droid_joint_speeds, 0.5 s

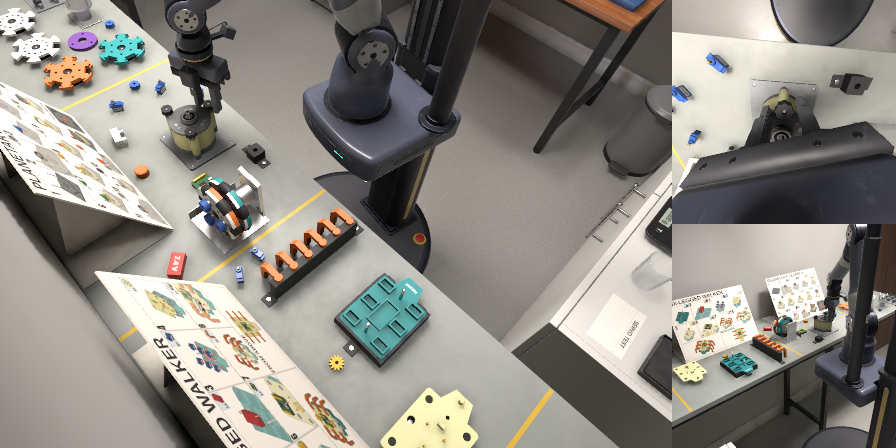R joints 22 24 109 0 48 128, 380 -129 957, 0 0 -100, -50 87 0, 36. Torso joints 528. Base. Camera 627 627 1669, -35 -41 -84, -81 58 6

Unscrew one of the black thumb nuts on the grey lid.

[0.00, 0.00, 0.01, -0.01, -0.01, 0.01, 1.00, 0.000, 0.000, 0.000, 0.000]
